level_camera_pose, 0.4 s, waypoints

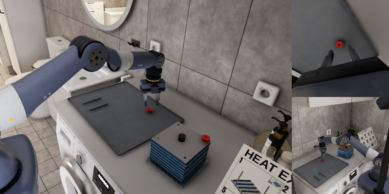R 55 556 878, -1 100 -1, 97 1 24, 48. Base. Camera 618, 3 51 86, 100 -5 0
R514639469499600499597501524048 B500500500

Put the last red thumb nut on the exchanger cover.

R513641471500600499597500525048
